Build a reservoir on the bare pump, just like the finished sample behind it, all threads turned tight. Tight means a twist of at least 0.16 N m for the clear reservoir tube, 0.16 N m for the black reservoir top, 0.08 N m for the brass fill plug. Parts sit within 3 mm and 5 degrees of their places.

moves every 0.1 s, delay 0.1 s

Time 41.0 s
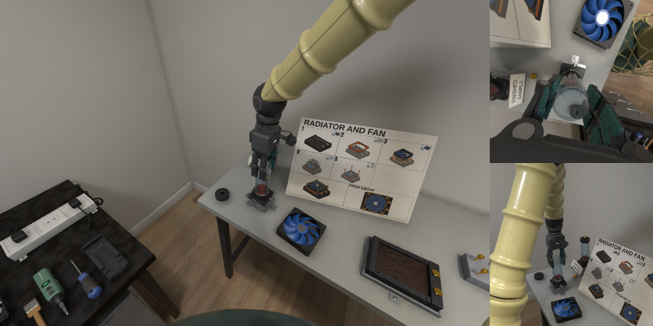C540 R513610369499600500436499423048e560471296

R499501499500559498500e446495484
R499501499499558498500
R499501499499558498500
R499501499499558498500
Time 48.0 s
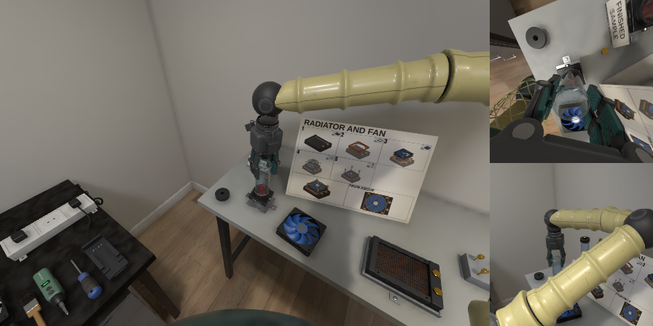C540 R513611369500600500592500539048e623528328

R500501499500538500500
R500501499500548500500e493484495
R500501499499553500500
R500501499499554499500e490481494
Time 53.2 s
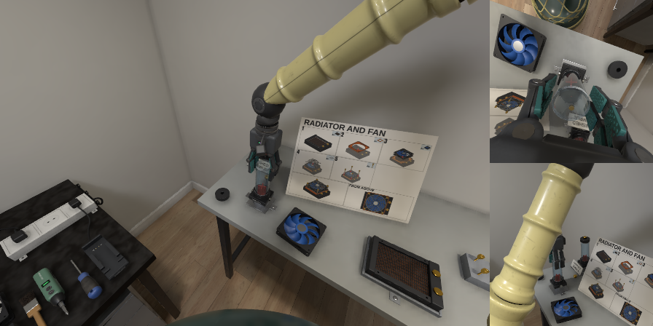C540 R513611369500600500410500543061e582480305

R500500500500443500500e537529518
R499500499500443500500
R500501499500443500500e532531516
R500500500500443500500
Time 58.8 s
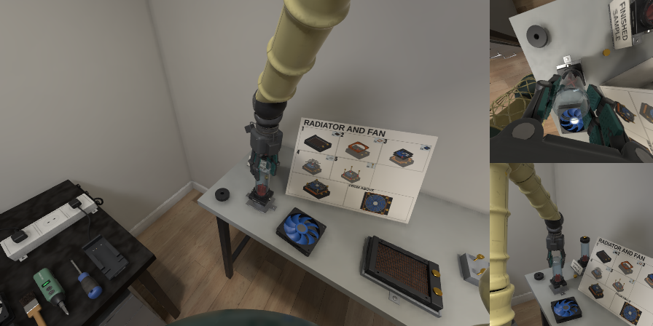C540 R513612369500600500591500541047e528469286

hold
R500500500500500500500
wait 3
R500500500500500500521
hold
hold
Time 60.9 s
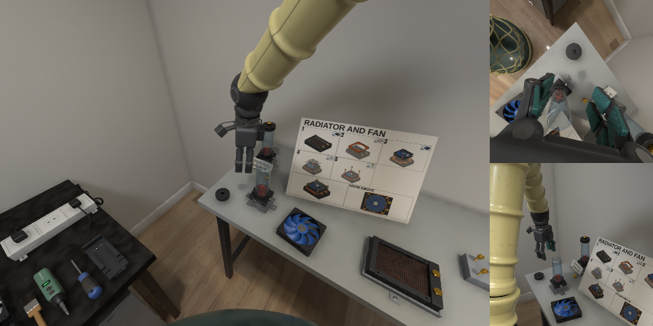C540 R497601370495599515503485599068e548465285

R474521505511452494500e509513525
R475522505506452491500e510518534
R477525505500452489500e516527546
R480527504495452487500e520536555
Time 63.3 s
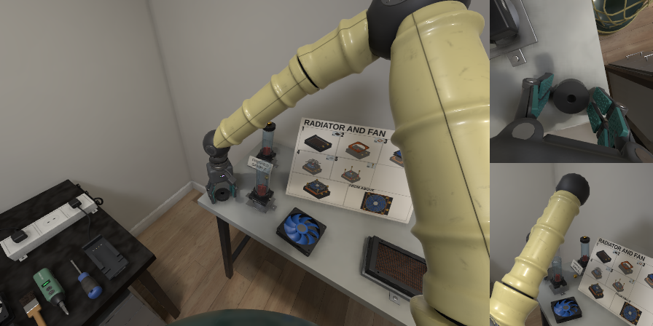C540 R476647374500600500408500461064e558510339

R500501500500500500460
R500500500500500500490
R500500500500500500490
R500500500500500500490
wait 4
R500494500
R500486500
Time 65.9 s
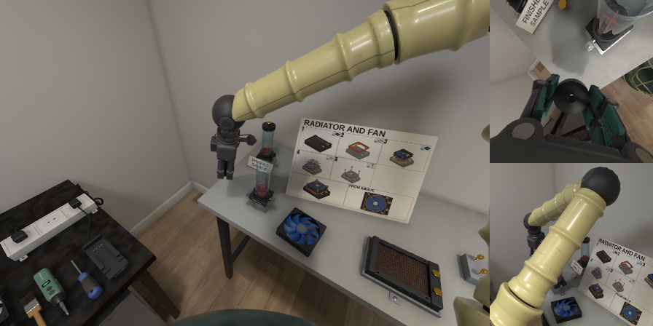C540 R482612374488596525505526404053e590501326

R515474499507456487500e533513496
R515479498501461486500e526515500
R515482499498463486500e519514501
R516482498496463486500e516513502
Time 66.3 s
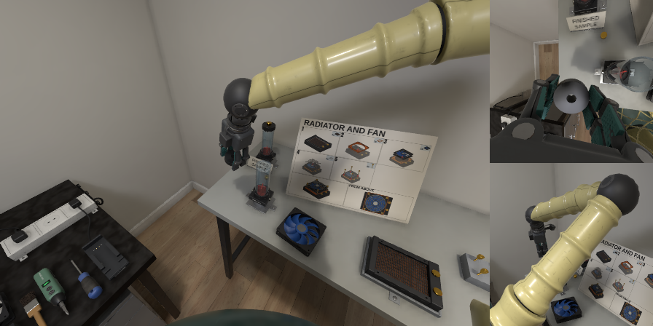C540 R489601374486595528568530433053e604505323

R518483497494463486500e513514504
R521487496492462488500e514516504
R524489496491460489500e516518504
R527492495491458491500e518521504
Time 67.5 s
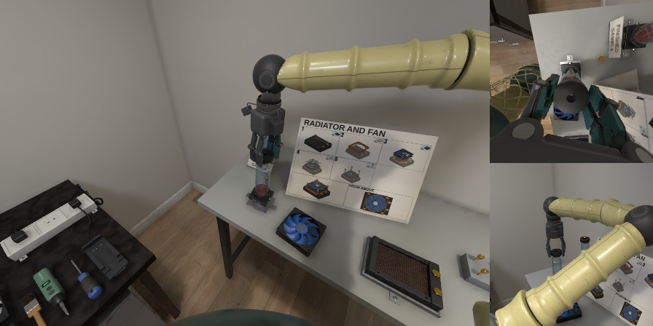C540 R513596369500600500581500558053e623524325

R499508499
R499515499
R499515499
R499510499
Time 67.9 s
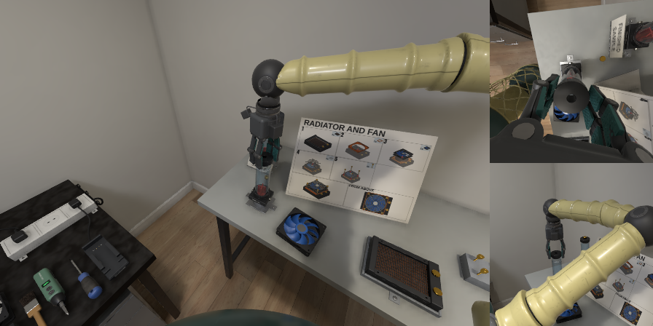C540 R512600369500600500582500558053e623525326

R499505499
hold
hold
R500502500500517500500e500499499
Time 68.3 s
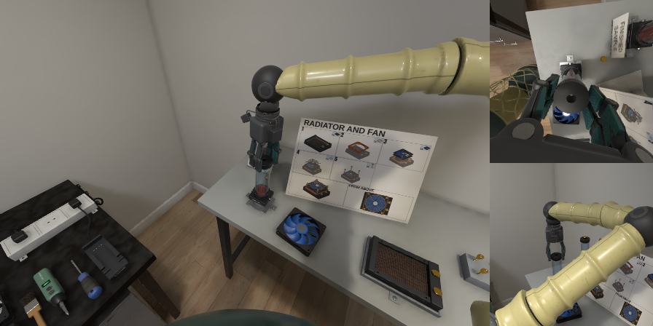C540 R512602369501600500582500558053e623526327

R500501499500534500500
R500501499500545500500e495485494
R499501499500551500500
R499501499500553500500e492480492
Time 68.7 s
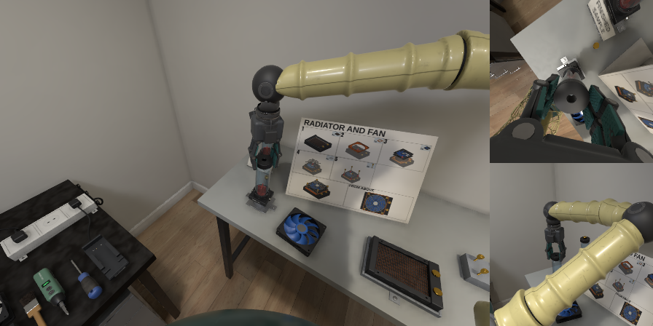C540 R512602369500600500600500509053e622522325

R499501499500554500500
R499501499500554500500e489479491
R499501499500554500500
R499501499500554500500e486477490
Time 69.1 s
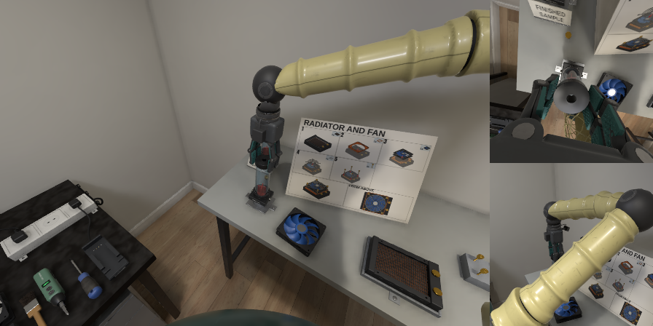C540 R512602369500600500575500434053e618513321

R498501499499555499500
R498501499499556499500e481474488
R498501499500556499500
R498501499499556499500e476472487
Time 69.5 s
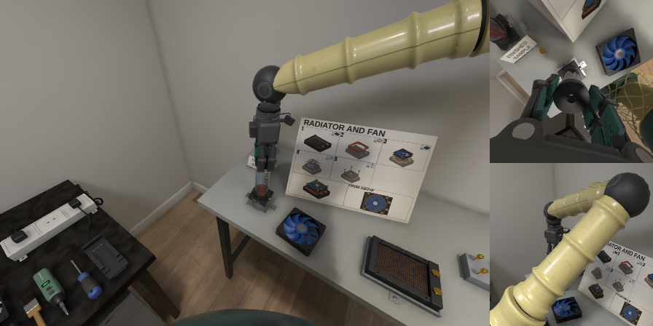C540 R512602369500600500500500400053e611502315

R498501500499557499500
R498501500499559500500e470471485
R498501500500559500500
R498501500499559500500e464472483
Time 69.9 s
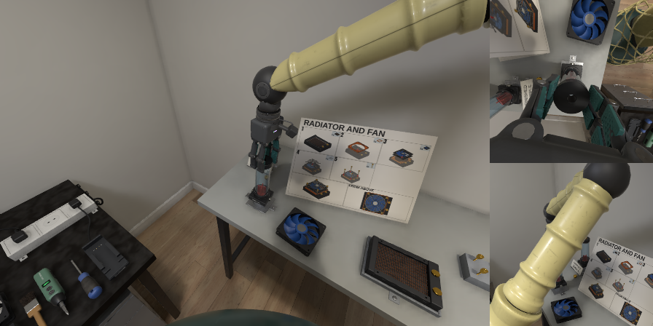C540 R513602369500600500423500436053e600489309

R498501500499559500500e461474483
R498501500500559499500e457475482
R498501500500559499500
R498501501500559500500
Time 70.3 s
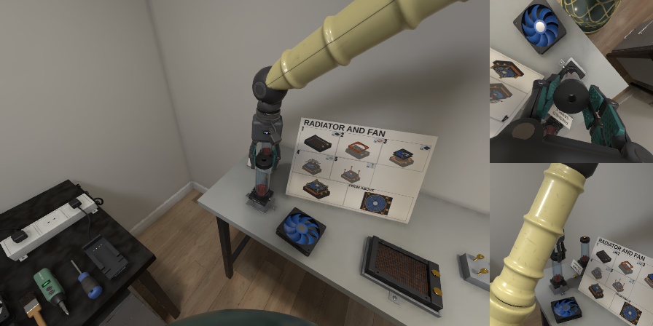C540 R513602369500600500402500519053e584477300

R498501501500559499500e448481481
R499501501500559499500
R499501501500559499500
R499501501500559499500e441490482
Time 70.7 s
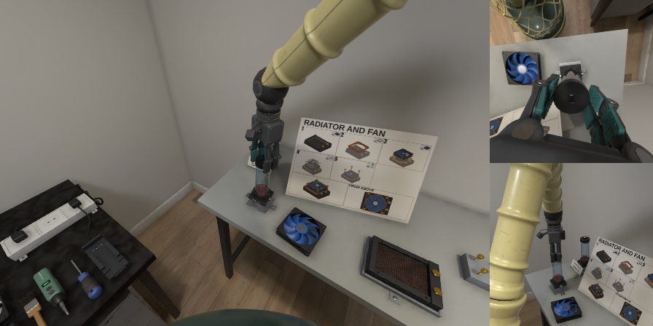C540 R512602369499600500453500589053e563468291

R499501501500559499500
R499501500499558499500e442498484
R499500500499559499500
R500499500499556499500e444505485
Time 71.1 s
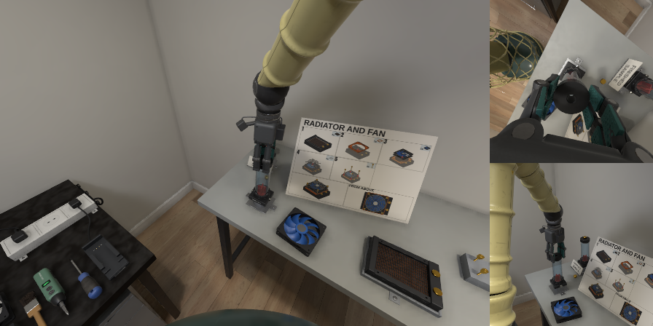C540 R513602369499600500540500592053e539465282

R500497500499549499500e456506489
R500497500499537499500e479503495
R500496500500520500500
R500496500500506500500
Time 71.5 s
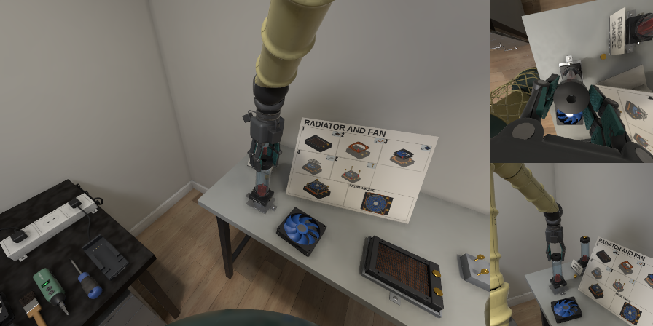C540 R513602369500600500587500549053e521467277

Re503499500
hold
hold
R500499499500500500500
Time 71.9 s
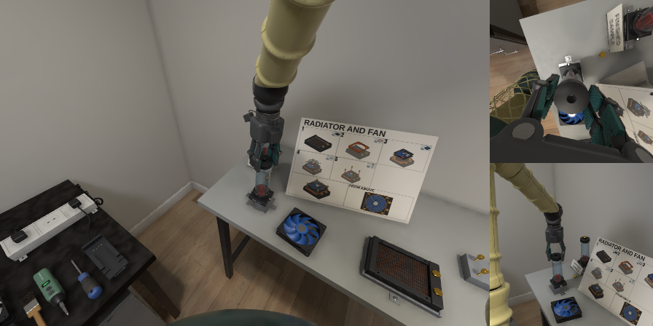C540 R512602369500600500588500547053e521467278

hold
hold
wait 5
R500500500500500500515
hold
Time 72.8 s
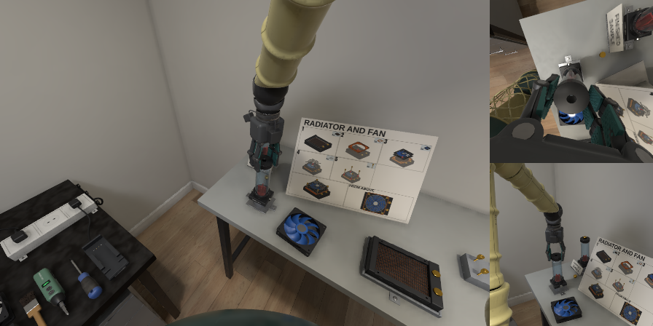C540 R513602369500600500588500547053e521467278

hold
hold
R500500499500499500500
R500500499500487500500
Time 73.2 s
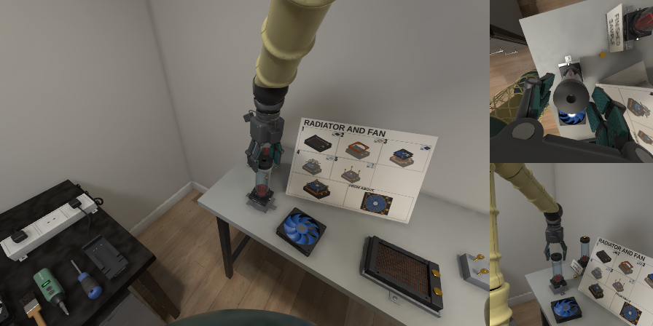C540 R513602369500600500589500547068e521467278

R499500500500471500500
R500501501500457500500e543496512
R500501500500447501500
R500500500500443501500
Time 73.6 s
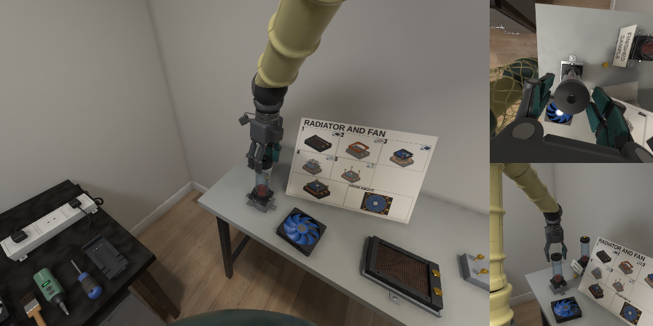C540 R512602369501600500571499571068e532466281

R500499500500443500500e553503517
R499499499500444500500
R500500500500444501500
R500500500500443501500e553514520
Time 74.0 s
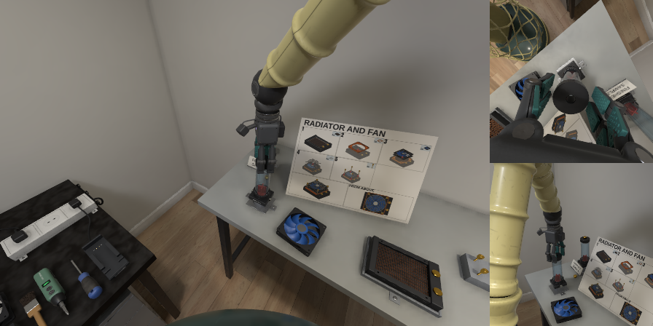C540 R512602369500600500482500598068e555467288

R500500500500443500500
R500500500500443500500e550520521
R499500499500444500500
R500500500500444500500e545525521
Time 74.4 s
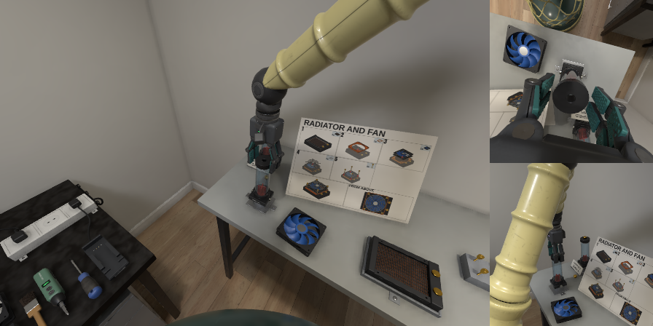C540 R512602369500600500413500549068e577474297

R500500500499443500500
R500500500499443501500
R500500500500444501500e536530518
R499500499500444500500
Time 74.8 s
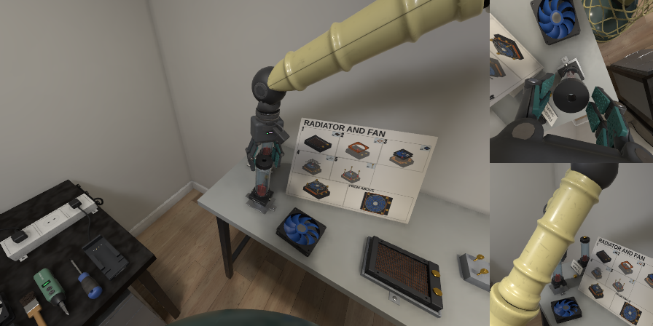C540 R512602369500600500406500466068e595485306

R499500499500443500500e529530518
R499500500500443501500
R500501500500443501500e524530515
R500501500500444500500
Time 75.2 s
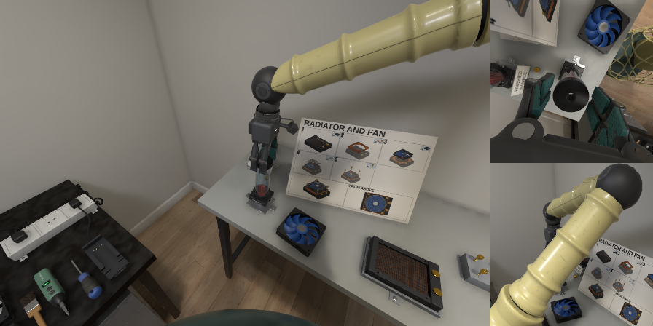C540 R512602369500600500465500406068e608498314

R500500500500445500500e517527513
R499499500500446500500
R500500499500446500500e514525511
R500500499500446501500
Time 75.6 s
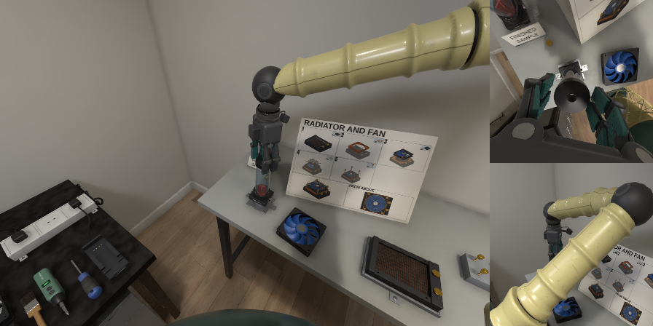C540 R512602369500600500538500407068e616510319

R499501500499446501500e512524510
R500500500500447500500
R499500500500447500500e508521509
R499500500500452500500
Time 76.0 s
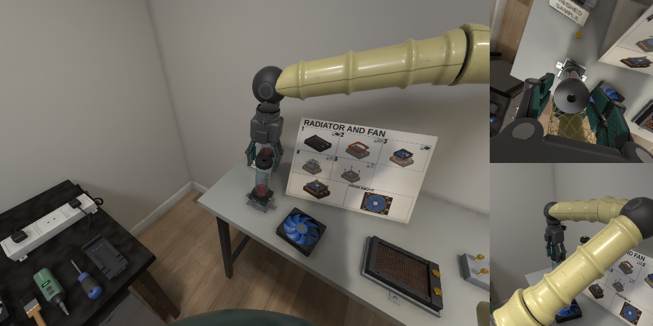C540 R512602369500600500597500474068e621519323

R500501500500463500500
R500500500500475500460e504511504
R500499499500488500460
R499500500500497500460
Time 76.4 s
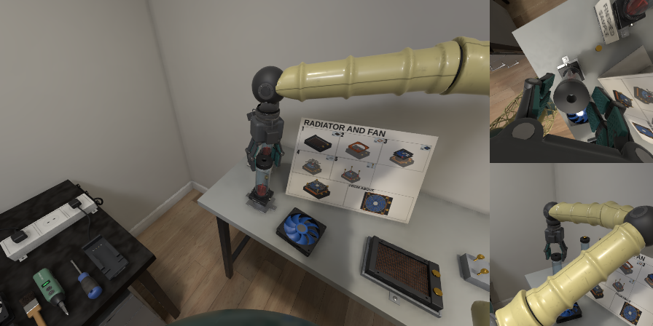C540 R512602369500600500595500532066e623526326

R499500500500500500490
R499501500500507500490
R499501500500522500490
R499501500500537500500e496487495
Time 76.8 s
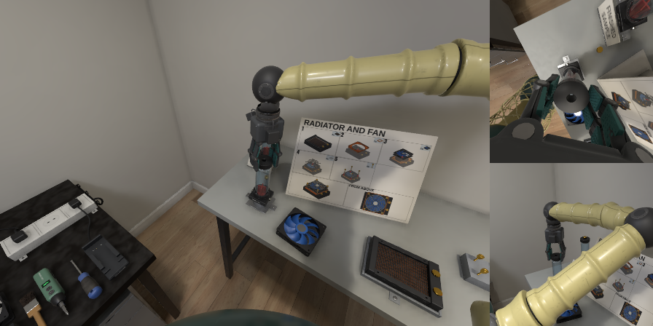C540 R512602369500600500595500531052e623526326

R499501500500547500500
R499501500500552500500e493482493
R499501500500553500500
R499501500500553500500e490479491
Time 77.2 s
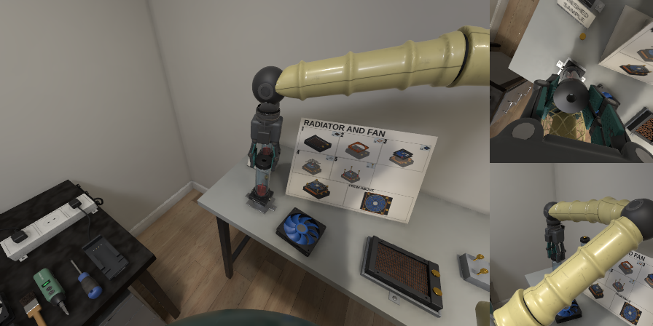C540 R512602369500600500594500466052e621519324

R499501500500553499500
R499501500500554499500e487477490
R499501500500555499500
R499501500499555499500e482474489
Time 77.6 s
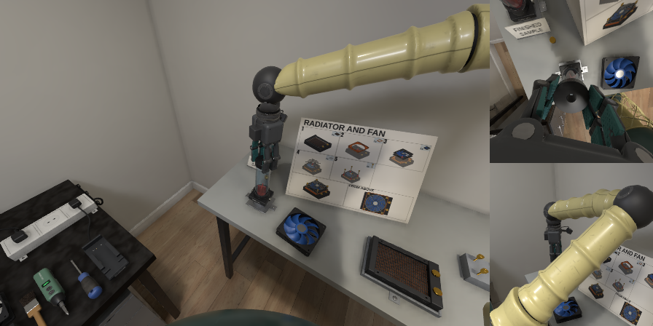C540 R512602369500600500540500408052e616509319

R499501500499556499500
R499501500499556499500e478473488
R499501500499556499500
R499501500499557500500e473473486
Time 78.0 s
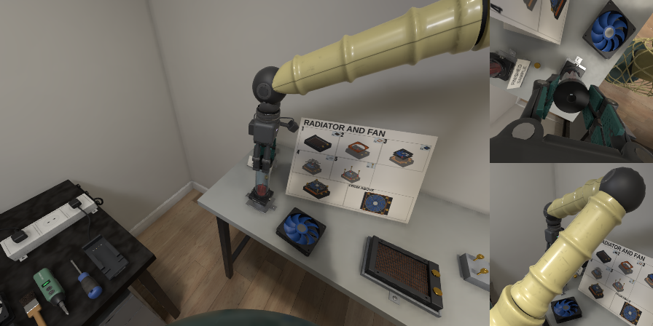C540 R513602369500600500457500410052e608497313

R498501500500558500500e470472485
R499501500500559499500
R499501500499559499500e462472482
R498502500500558499500
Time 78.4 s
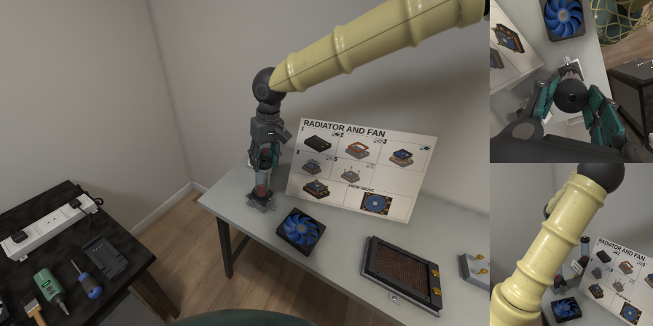C540 R512603369500600500403500475052e594484306

R499502500500558500500e456475481
R499502500500559499500e454477481
R499502500500559499500
R499502500500559499500e447481480
